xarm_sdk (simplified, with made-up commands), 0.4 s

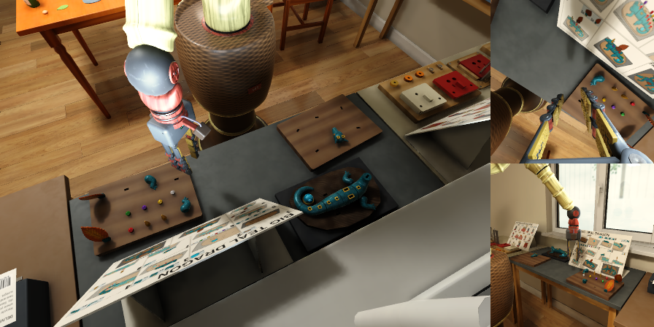R 430 -376 134, 2 0 -100, 47 -88 1, 38. Camera 806 -441 694, -43 27 -86, 56 83 -2
arm.set_servo_cartesian([430.5, -376.3, 133.8, 179.6, -0.8, 28.1])
arm.set_gripper_position(245)

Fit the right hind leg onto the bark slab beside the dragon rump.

arm.set_servo_cartesian([378.5, -476.8, 108.7, 180.2, -0.1, 8.0])
